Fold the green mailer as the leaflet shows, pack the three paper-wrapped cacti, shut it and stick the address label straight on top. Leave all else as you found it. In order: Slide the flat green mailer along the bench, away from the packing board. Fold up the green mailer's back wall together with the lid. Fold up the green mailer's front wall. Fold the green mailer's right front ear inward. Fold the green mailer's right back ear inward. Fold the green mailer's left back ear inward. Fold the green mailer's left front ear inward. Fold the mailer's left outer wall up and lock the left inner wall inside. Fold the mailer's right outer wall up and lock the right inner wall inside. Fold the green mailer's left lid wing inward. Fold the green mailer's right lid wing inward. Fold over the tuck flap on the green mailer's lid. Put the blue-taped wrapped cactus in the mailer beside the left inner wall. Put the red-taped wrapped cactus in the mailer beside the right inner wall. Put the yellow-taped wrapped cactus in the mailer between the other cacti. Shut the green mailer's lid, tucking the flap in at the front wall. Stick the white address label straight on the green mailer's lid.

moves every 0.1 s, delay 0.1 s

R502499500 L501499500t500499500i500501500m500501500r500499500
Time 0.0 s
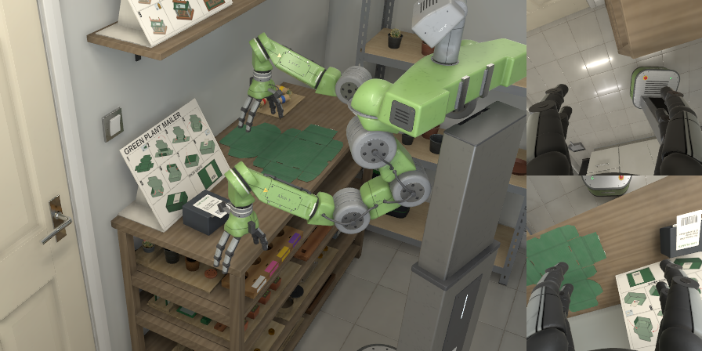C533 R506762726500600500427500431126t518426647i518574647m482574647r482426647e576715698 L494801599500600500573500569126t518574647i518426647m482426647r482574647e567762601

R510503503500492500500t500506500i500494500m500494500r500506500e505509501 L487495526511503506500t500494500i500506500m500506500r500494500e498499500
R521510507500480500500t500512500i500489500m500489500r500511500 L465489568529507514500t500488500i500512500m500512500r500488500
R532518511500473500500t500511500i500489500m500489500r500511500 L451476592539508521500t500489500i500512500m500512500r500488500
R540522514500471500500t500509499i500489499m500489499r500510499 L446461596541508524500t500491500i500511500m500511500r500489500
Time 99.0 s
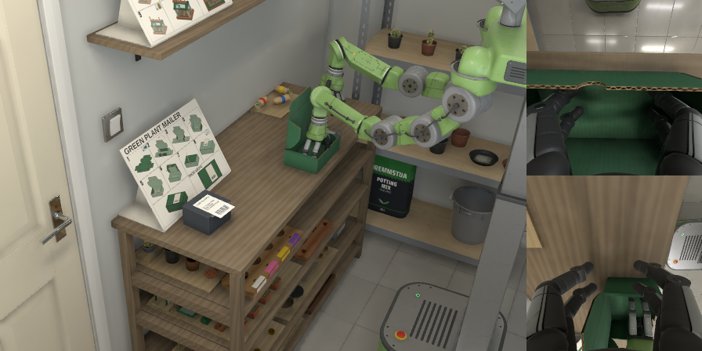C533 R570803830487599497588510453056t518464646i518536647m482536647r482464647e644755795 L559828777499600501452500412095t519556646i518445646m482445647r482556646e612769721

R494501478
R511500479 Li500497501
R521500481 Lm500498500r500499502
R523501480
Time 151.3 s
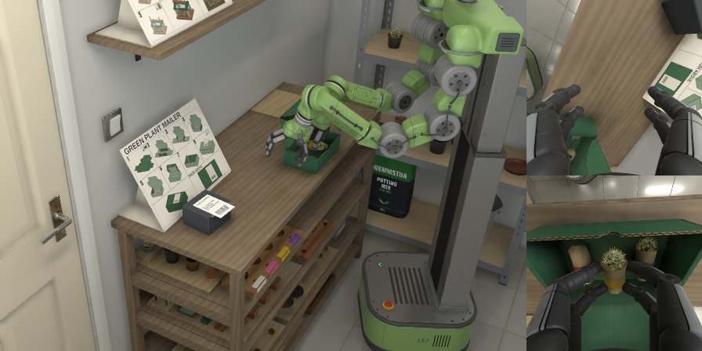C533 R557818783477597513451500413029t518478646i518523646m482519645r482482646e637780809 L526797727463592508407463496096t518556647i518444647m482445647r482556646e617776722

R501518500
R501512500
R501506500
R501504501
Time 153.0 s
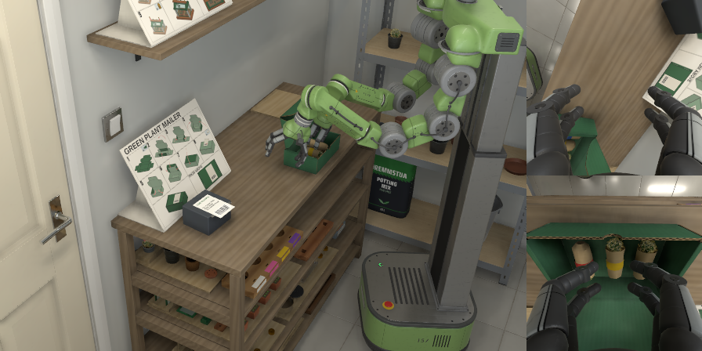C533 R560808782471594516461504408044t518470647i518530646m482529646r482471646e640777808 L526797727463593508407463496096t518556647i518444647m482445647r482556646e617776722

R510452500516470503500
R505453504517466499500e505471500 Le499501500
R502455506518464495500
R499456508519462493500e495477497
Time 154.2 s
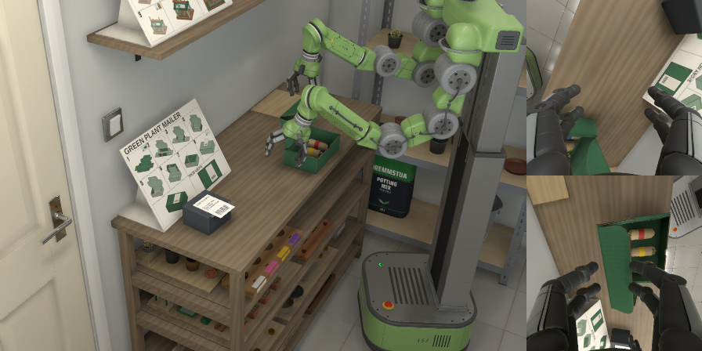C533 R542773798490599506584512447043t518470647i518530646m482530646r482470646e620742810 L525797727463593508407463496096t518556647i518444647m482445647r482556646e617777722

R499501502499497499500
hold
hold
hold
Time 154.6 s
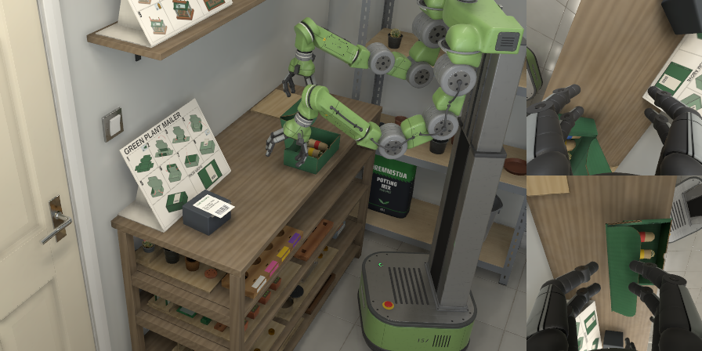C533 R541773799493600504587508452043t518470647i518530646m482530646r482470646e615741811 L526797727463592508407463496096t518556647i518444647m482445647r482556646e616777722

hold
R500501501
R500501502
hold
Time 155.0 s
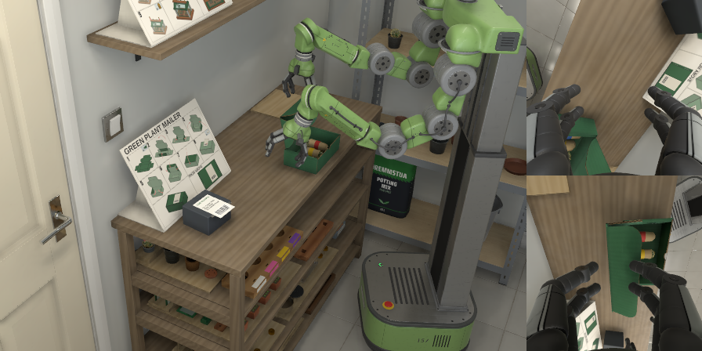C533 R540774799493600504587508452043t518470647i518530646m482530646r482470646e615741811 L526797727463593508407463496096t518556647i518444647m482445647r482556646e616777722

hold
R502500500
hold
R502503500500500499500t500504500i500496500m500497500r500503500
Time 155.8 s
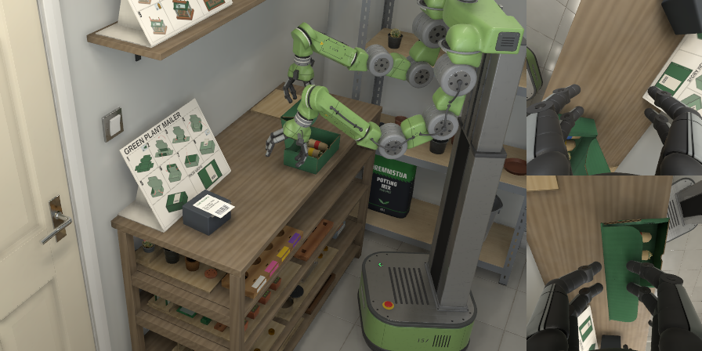C533 R542780798499600500587501451032t518476647i518524646m482526646r482475646e614744812 L526797727463593508407463496096t518556647i518444647m482445647r482556646e616777722

R519508491502500504500i500498500m500498500r500502500
R525508487504500506500t501506498i500492498m500492498r500508498
R528511485505500507500 Le502494500
R526511486505500509500t500506498i500491498m500493498r500508498e530527496 Le503494500
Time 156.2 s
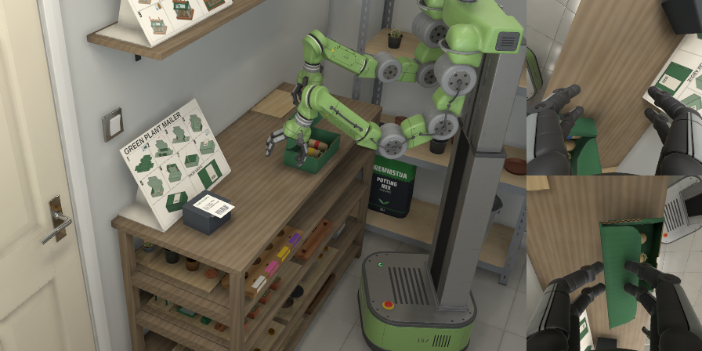C533 R551784793491599505587510452022t519481645i518519645m482519645r482481645e625751810 L526797727463593508407463496096t518556647i518444647m482445647r482556646e617776722

R525512487507500512500t500506499i500493499m500494499r500507499e530533496 Le501496500
R523514488508500514500t500506499i500493498m500494499r500507498
R522516489509500515500t500502500i500496499m500498500r500503500
R520517489509500515500t500500501i500499500m500501500r500499500
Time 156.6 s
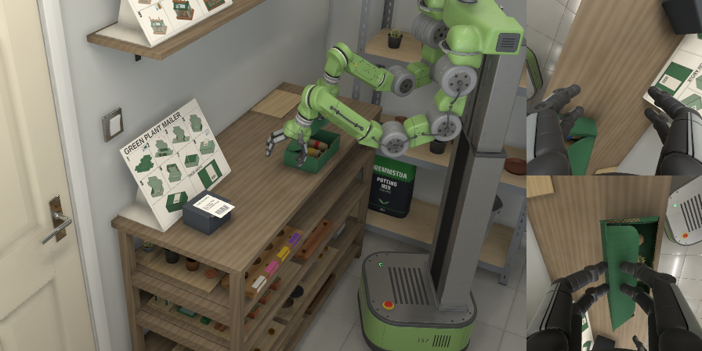C533 R559788788474595514583530453014t519485645i518515645m482515644r482485644e636762809 L526797727463593508407463496096t518556647i518444647m482445647r482556646e617775722

R518518491509500515500t500498501i500503501m500502501r500497501
R515518493508500514500t500498501i500504502m500503501r500496502
R513517494507500513500t500498500i500503501m500504501r500497501
R511518494507500513500i500502500m500504501
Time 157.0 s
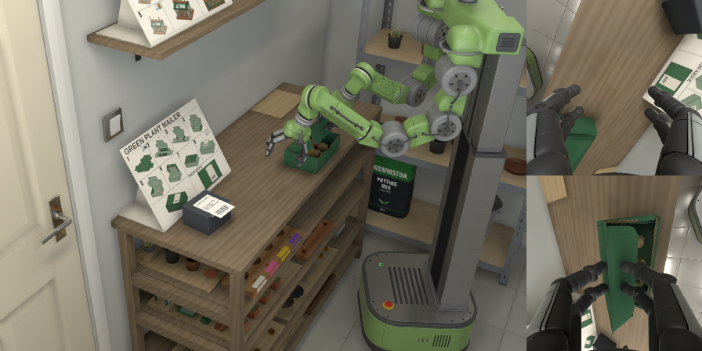C533 R566795785454585526574553459019t519482646i518517646m482517645r482482646e649774811 L526797727463592508407463496096t518556647i518444647m482445647r482556646e617775722

R512521494508500514500t500499500i500502500
R511522495508500514500m500502501r500499500
R508519496507499511500
R505516498504499508500i500501501
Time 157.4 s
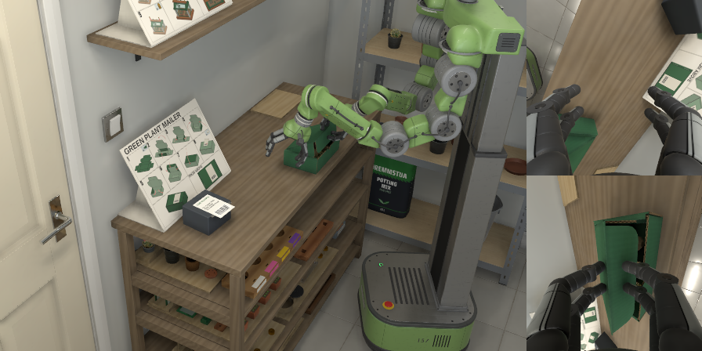C533 R570803783438571535562571466023t519480646i518519646m482521646r482480646e657781816 L526797727463592508407463496096t518556647i518444647m482445647r482556646e617775722

R504514499502500506500m500501500
R503512499502500504500
Rr500499500
hold
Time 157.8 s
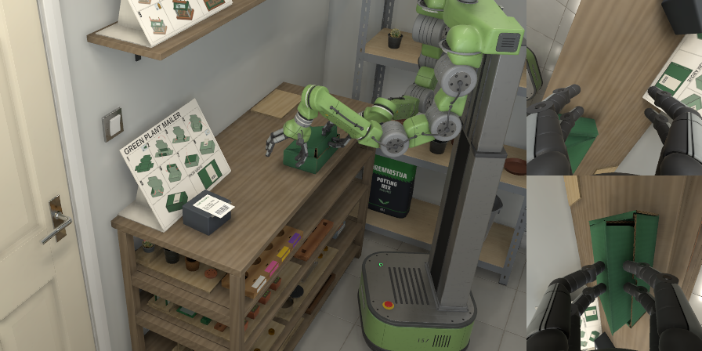C533 R571808782433564537556577469024t519480646i518520646m482522646r482480646e659784818 L526797727463592508407463496096t518556647i518444647m482445647r482556646e617775722

hold
R500498501492500485500
R499496502483501470500
R498497501480500466500t500499500i500501500m500501500
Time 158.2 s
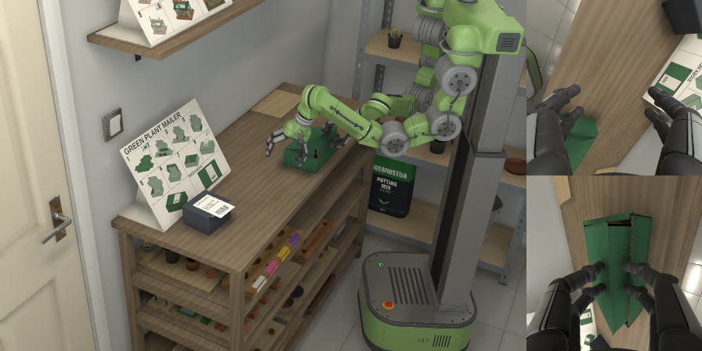C533 R572808782449581529571558460024t519480646i518520646m482522646r482479646e655781815 L526797727463592508407463496096t518556647i518444647m482445647r482556646e617775722

R499501501481500468500t500498500i500502500m500502500r500499500
R498503502484500471500t500497500i500503500m500503500r500498500
R498504502486499475500t500497500i500503500m500502500r500497500
R498506502490500483500
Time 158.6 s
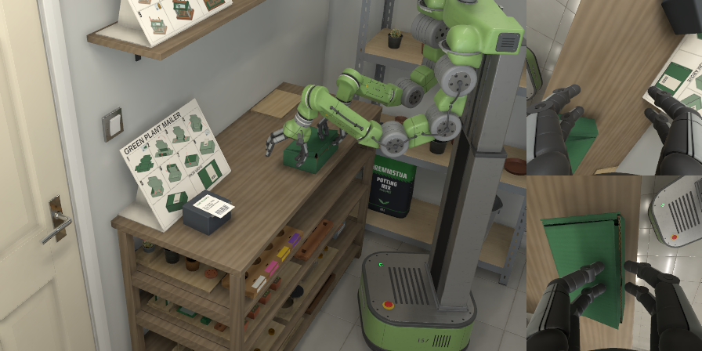C533 R572809782486599508586516452028t519478646i518522646m482524646r482478646e646775812 L526797727463592508407463496096t518556647i518444647m482445647r482556646e617775722

R499507502494500490500
R501509501497500495500r500497501
R502509500r500497501
R501507500
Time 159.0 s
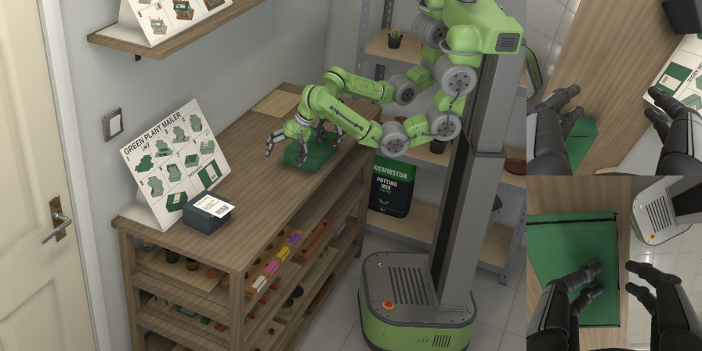C533 R571813782500600500587500452031t519476646i518524647m482524646r482476646e639773811 L526797727463592508407463496096t518556647i518444647m482445647r482556646e617775722

R501500501
R501488501
R500476500e499478499 Le499501500
R501480500t500499500i500501500r500501500
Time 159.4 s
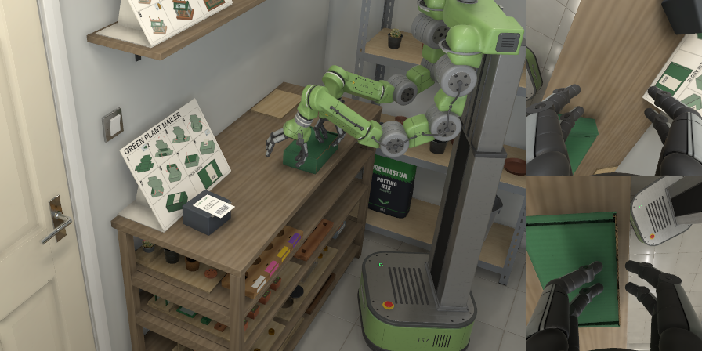C533 R571810782500600500587500452031t519476646i518524647m482524646r482475646e639772811 L526797727463593508407463496096t518556647i518444647m482445647r482556646e617775722

R502492500r500501500
Ri500501500
hold
hold
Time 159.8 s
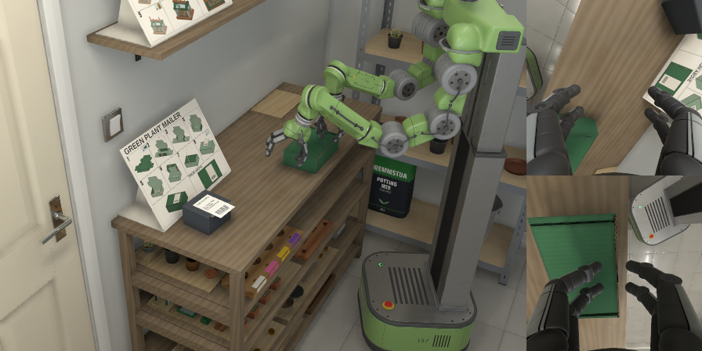C533 R571806782500600500587500451033t519476646i518525647m482524646r482475646e639767811 L526797727463593508407463496096t518556647i518444647m482445647r482556646e617775722

Rr500499500
R501499501
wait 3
B500502498
B498509491
B496520482
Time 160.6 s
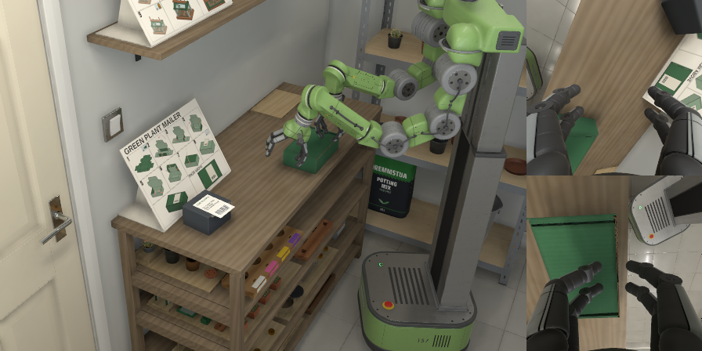C533 R572806782500600500587500451033t519476646i518525647m482524646r482475646e640767810 L526797727463593508407463497096t518556647i518444647m482445647r482556646e617775721

R502499498 B493530473
B492539466
B490547459
B490553453
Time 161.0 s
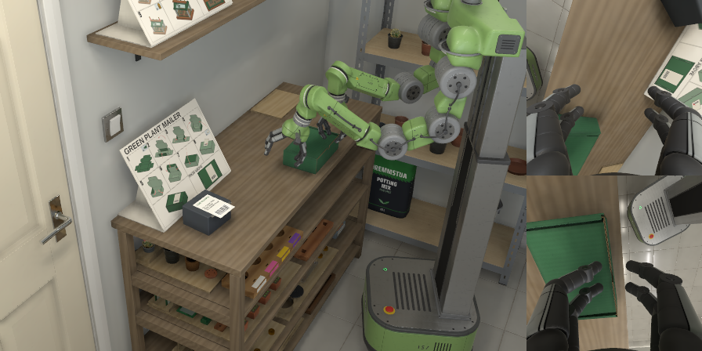C533 R575806779500600500583500445033t519476646i518525647m482524646r482475646e645767802 L525797728464593510407463503096t518556647i518444647m482445647r482556646e616775715

B489557448
B489559446
B489560445
B489560446
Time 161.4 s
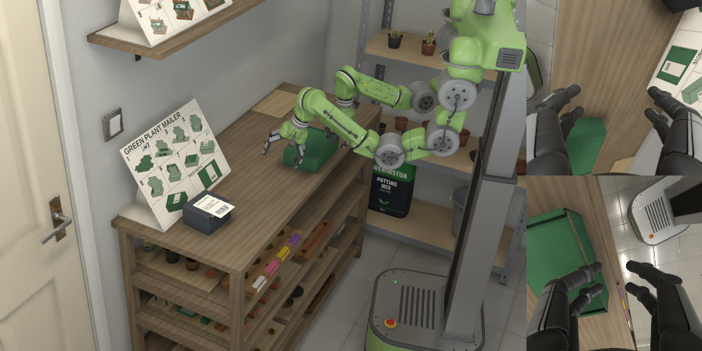C533 R581806768500600500573500431033t519476646i518525647m482524646r482475646e655767777 L523797726466593517409463519096t518556647i518444647m482445647r482556646e609775697

B489557448
B490552453
B491546459
B492538466
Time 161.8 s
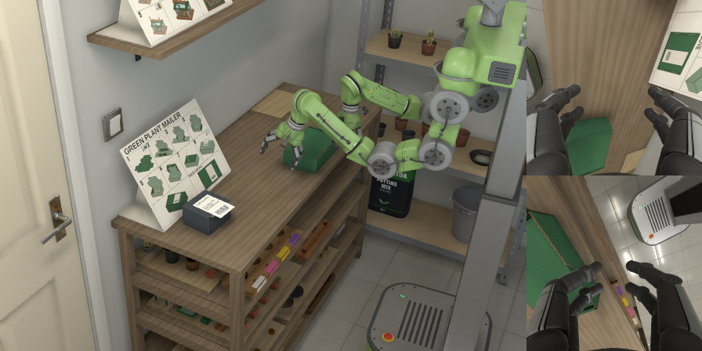C533 R585806759500600500562500422033t519476646i518525647m482524646r482475646e658767761 L521797726469592521413463532096t518556647i518444647m482445647r482556646e604775687

B494529473
B496519482
B498509491
hold
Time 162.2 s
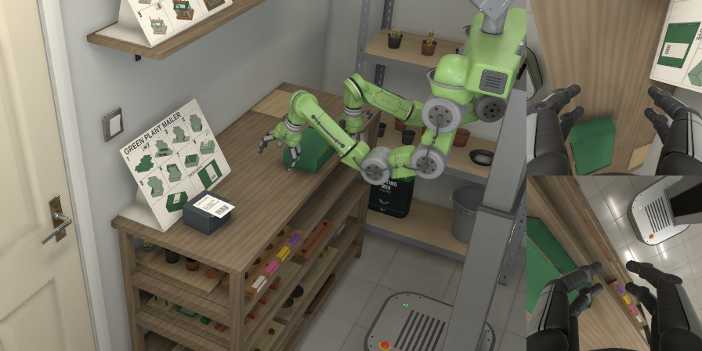C533 R586806754500600500555500417033t519476646i518525647m482524646r482475646e660767749 L520797726471592524416463539096t518556647i518444647m482445647r482556646e599775680

hold
hold
hold
hold
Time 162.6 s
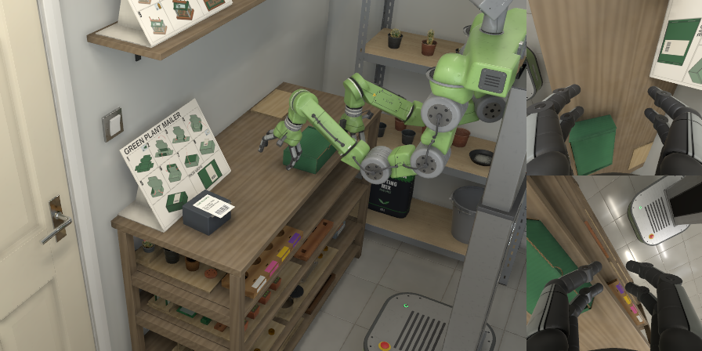C533 R586806755500600500555500417033t519476646i518525647m482524646r482475646e660767749 L521797727470593524416463539096t518556647i518444647m482445647r482556646e599775680

R498488505500496501500t500502500i500496500m500497500r500503500 L498500491493505514500t500495500i500503500m500503500r500495501
R496479516499492501500t500508500i500491500m500491500r500509500 L496500485485510529500t500490500i500509500m500509500r500489501
R493482531498491501500t500510500i500488500m500489500r500511500 L495500480480513535500t500488500i500511500m500511500r500487501
R488489543498491501500t500511500i500490500m500490500r500511500 L493500477477513536500i500511500m500511500r500489500
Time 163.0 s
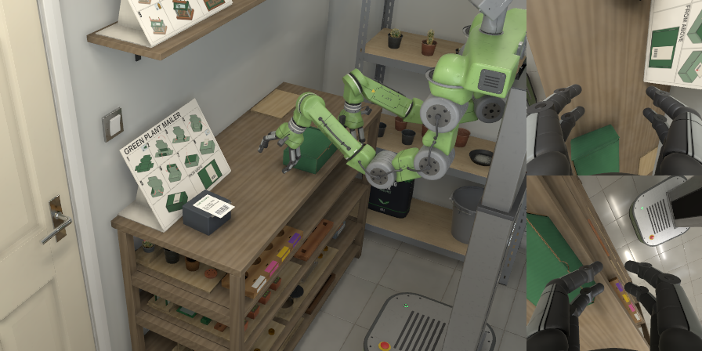C533 R585802757499600500560500420027t519478646i518521647m482522646r482477646e659764750 L519797723454587517428452550088t518551647i518447647m482448647r482552647e606780679

R485494548498491501500t500506498i500489496m500490497r500510497 L490500475475513534500i500512500m500511500r500489500
R484497548498491501500t500500501i500498500m500499500r500501500 L488501474473513532500t500497500i500512500m500512500r500489500
R484498548499491502500t500501500i500496499m500497499r500503499 L487502474472513530500t500496500i500512500m500512500r500488500
R485497547499490502500t500512496i500483493m500483493r500517493 L485501475471513529500t500493500i500512500m500512500r500488500
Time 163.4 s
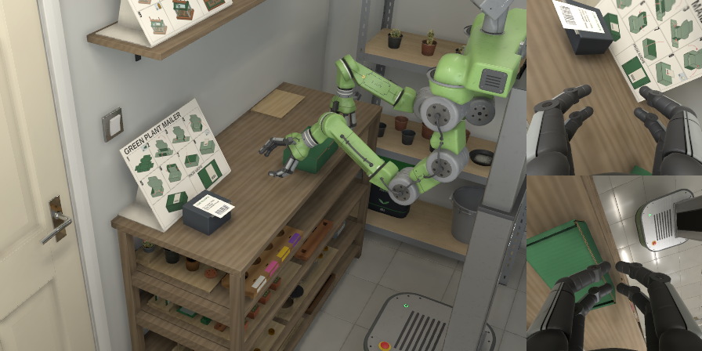C533 R578799780499600495572497430007t519487646i518510645m482511645r482488645e648758761 L512796710416554502472452583063t518542647i518463647m482463647r482536647e627791668

R485497547499490502500t500501500i500501501m500500501r500500501 L482500476471512527500t500489500i500512500m500512500r500487500
R485497548499491502500t500504498i500494498m500495498r500506498 L479501477471512525500t500488500i500511500m500507500r500494500
R485497548499491502500t500497502i500507503m500505503r500496503 L481502474470511523500t500487500i500506500m500506500r500494500
R485497547499491502500i500505502m500504502 L486502471470510522500t500496499i500505499m500505499r500494499
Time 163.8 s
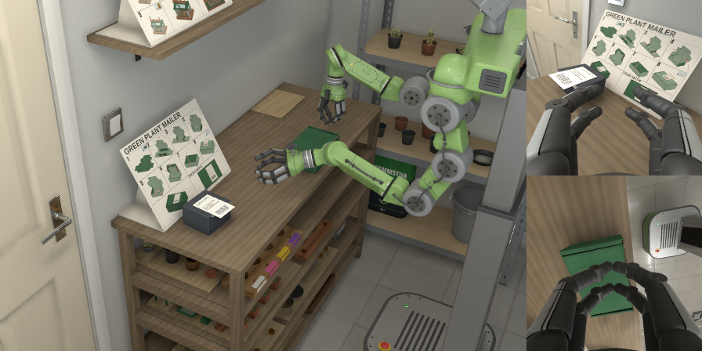C533 R571798798498600492580497440000t519491645i518506645m482507645r482492645e640753769 L505796701403523503498483598041t518531647i518475647m482475647r482524647e632794663

R488498538500491502500r500496502 L492501468471511520500t500488496i500519493m500521493r500480493
R492498526500492502500 L497501466471511518500t500496500i500501500m500502500r500499500
R497498513500495501500 L497499465470510517500t500490498i500510497m500510497r500490497
R500498503500498501500 L494498467470510516500t500501502i500491503m500491503r500509503
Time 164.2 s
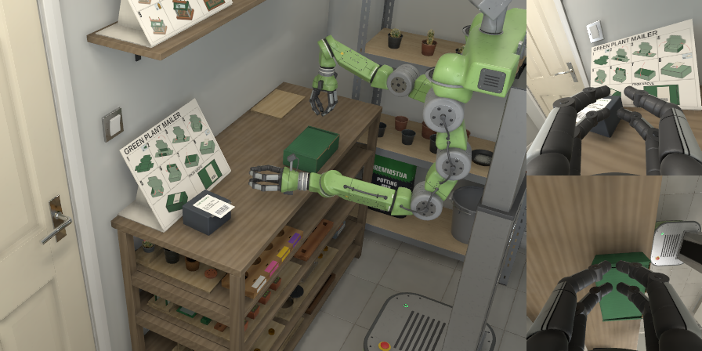C533 R566797814498599490587497452006t519489647i518510646m482511647r482489647e632747780 L500796689401498514513529595016t518520645i518488644m482488644r482512644e637795661

L490498469470511514500t500502501
L487498471469512513500i500492502
L486498472468514511500
L487498472467515510500
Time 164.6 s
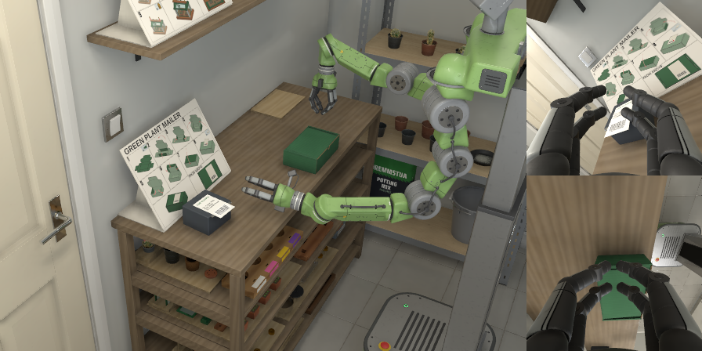C533 R566797815497599490588498453006t519489647i518511647m482511647r482489647e632747781 L495795674408488537516575564025t518521647i518480646m482480646r482520647e627794660

L487497472465517508500
L488497473464518507500
R502499500 L490497477467518505500
L493497483471517503500
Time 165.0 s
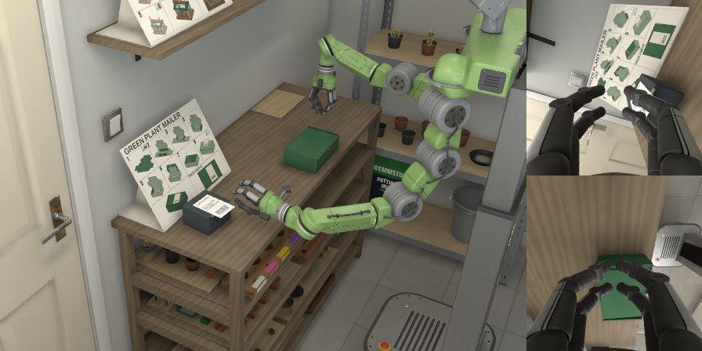C533 R565797815497599490588498453006t519489647i518511647m482511647r482489647e632747781 L490795663421504562515598513026t518521647i518479646m482479647r482521647e609789650

L497497492482511501500
hold
hold
hold
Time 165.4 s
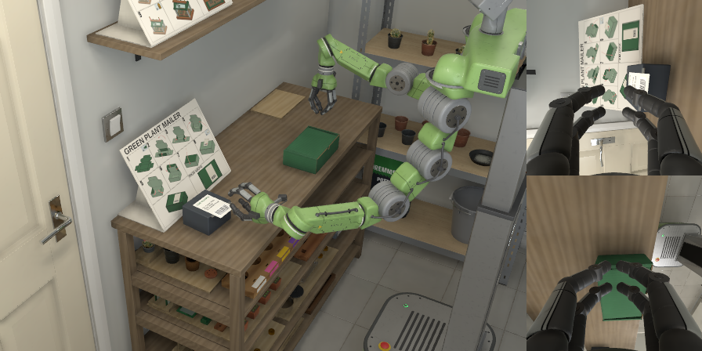C533 R565797815497599490588498453006t519489647i518511647m482511647r482489647e632747781 L488795659430517569514599490026t518521647i518479646m482479647r482521647e603786647

hold
L501499500
hold
L500498501
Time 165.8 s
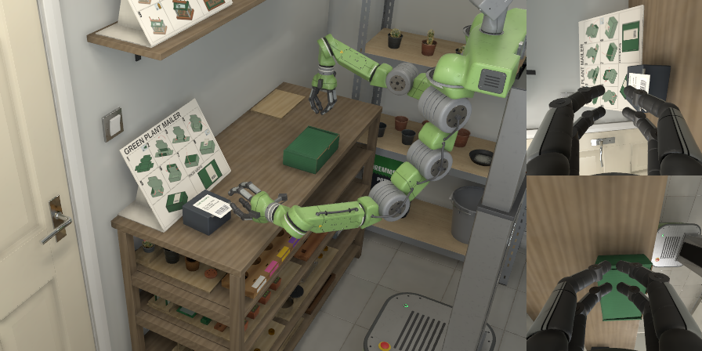C533 R565797815497599490588498453006t519489647i518511647m482511647r482489647e632747781 L489795660430517569514599490026t518521647i518479646m482479647r482521647e603786647

hold
hold
hold
L502513501
L501527502500499500500
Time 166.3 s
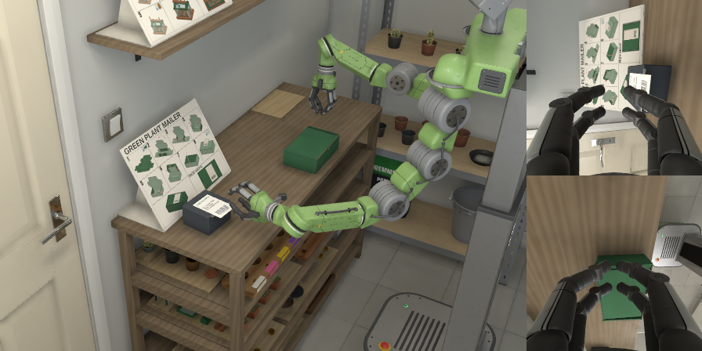C533 R565797815497599490588498453006t519489647i518511647m482511647r482489647e632747781 L488795660430517569514599490026t518521647i518479646m482479647r482521647e603786647

L500533503
L498531504
L491526508500499500500
L485519512
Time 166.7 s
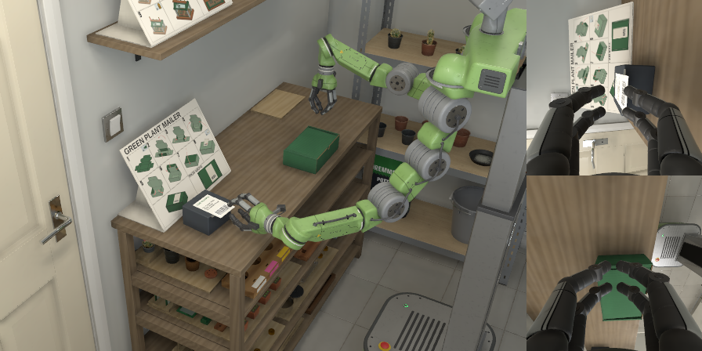C533 R565797815497599490588498453006t519489647i518511647m482511647r482489647e632747781 L488808661429517569514599491026t518521647i518479646m482479647r482521647e603787647

L484510513
L487502510
L493499506
hold
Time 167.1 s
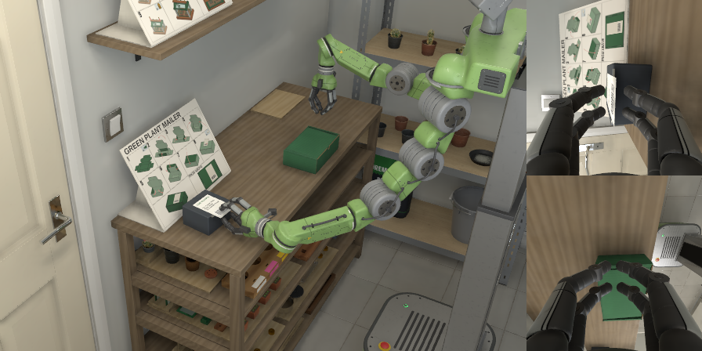C533 R565797815497599490588498453006t519489647i518511647m482511647r482489647e632747781 L480813666429516569514599491026t518521647i518479646m482479647r482521647e596785647

hold
hold
hold
hold
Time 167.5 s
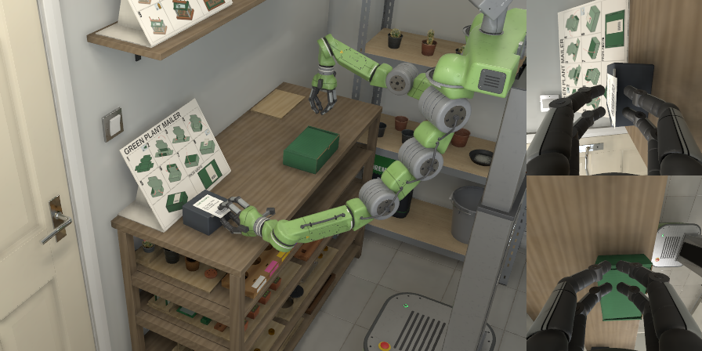C533 R565797815497599490588498453006t519489647i518511647m482511647r482489647e632747781 L480813666429517568515599491026t518521647i518479646m482479647r482521647e596785647

Lt500495500i500504500m500505500r500495500
hold
Lt500495500i500504500m500505500r500495500
Lt500495500i500504500m500505500r500494500
Lt500495500i500504500m500505500r500495500
